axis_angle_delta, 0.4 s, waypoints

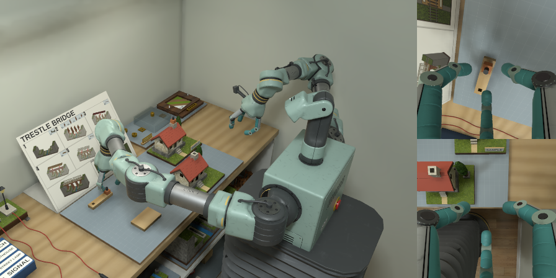R 381 -259 234, 41 2 -91, -47 -85 -23, 56, tips 0 -36 146, 31 18 146, -31 18 146. L 687 149 82, 14 0 -99, -71 -70 -10, 51, tips 0 34 147, 29 -17 147, -29 -16 147. Base. Camera -225 998 1134, 42 -71 -57, -84 -54 5

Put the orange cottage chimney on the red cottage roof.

right position: 0.0 0.0 0.0; thumb: 0.0 -0.1 0.0; index: 0.0 0.0 0.0; middle: 0.0 0.0 0.0
left position: 0.2 0.2 -1.9; rotation: -0.94 0.23 -0.27 0.1; gripper: 4.2; thumb: 0.0 -0.6 0.0; index: -0.4 0.3 0.0; middle: 0.4 0.2 0.0
base: 0.0 0.0 0.0
